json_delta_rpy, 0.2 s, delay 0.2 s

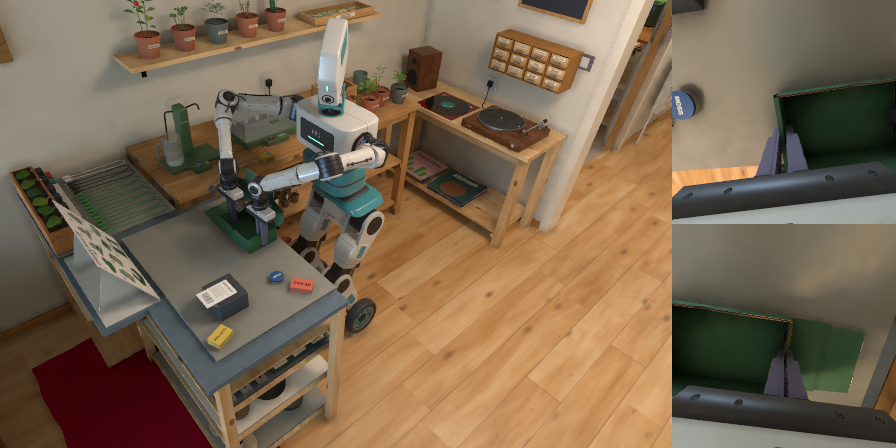R 484 -136 27, 0 0 -100, 3 -100 0, 2. L 479 74 45, 0 3 -100, 3 -100 -3, 9. Base. Camera 1265 1283 1307, -54 -55 -63, -74 67 5

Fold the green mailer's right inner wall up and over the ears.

{"right": {"grip": 0.00}, "left": {"position": {"x": 0.6, "y": 0.7, "z": -1.1}, "grip": 0.00}}
